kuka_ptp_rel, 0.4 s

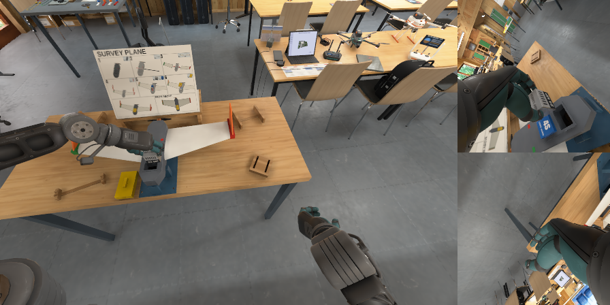R joints 36 36 -51 131 24 -96 -60, 478 -138 192, 75 -45 -48, 0 73 -69, 33, tips 15 23 124, 21 71 126, 4 71 126, -12 71 121. L joints 69 114 -82 124 112 -39 -60, 380 472 203, 23 18 -96, -62 78 0, 45, tips 15 -16 124, 24 -75 125, 6 -75 125, -10 -43 56. Torso joints 428. Base. Head 31 55. Camera 221 38 721, 49 30 -82, 52 -85 0

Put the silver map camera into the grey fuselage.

R: GRIP(33.6)
L: PTP_REL {A1 0.27, A2 1.60, A3 -5.29, A4 -1.51, A5 3.26, A6 2.56, A7 -7.56}
L: GRIP(29.6)
